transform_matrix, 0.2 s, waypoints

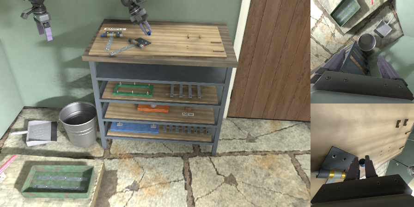R 302 -183 913, -6 -56 -83, 30 -80 52, 19. L 54 328 938, 0 0 -100, 57 82 0, 94. Base. Camera -1191 -626 1590, 76 20 -61, 26 -97 0
right matrix: 0.951 0.302 -0.059 0.302 0.219 -0.799 -0.561 -0.183 -0.217 0.520 -0.826 0.913; gripper: 0.019
left matrix: -0.824 0.566 0.001 0.054 0.566 0.824 0.001 0.328 0.000 0.001 -1.000 0.938; gripper: 0.094
base: 0.000 0.000 0.000

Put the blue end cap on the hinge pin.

right matrix: 0.786 0.603 -0.137 0.295 0.481 -0.736 -0.476 -0.120 -0.387 0.308 -0.869 0.913; gripper: 0.000
left matrix: -0.825 0.565 0.000 0.054 0.565 0.825 0.001 0.328 0.001 0.001 -1.000 0.938
